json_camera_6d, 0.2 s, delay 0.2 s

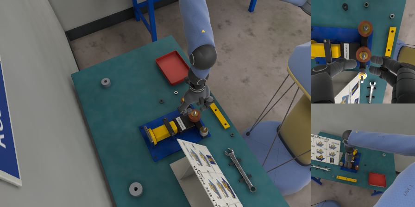R 178 27 1174, 8 51 86, 91 -39 14, 32, tips 0 -28 158, 15 27 160, -15 26 160. Base. Camera 1182, -8 -51 -86
{"arm": {"position": [0.178, 0.027, 1.174], "rotation": [-0.409, -0.769, 0.492, 0.909, -0.392, 0.142], "gripper": 0.032, "thumb": [0.000, -0.028, 0.158], "index": [0.015, 0.027, 0.160], "middle": [-0.015, 0.026, 0.160]}, "base": [0.000, 0.000, 0.000]}

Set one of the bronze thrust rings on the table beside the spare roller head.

{"arm": {"position": [0.179, 0.041, 1.200], "rotation": [-0.408, -0.769, 0.492, 0.909, -0.392, 0.142], "gripper": 0.026, "thumb": [0.000, -0.027, 0.158], "index": [0.015, 0.023, 0.160], "middle": [-0.015, 0.022, 0.159]}, "base": [0.000, 0.000, 0.000]}
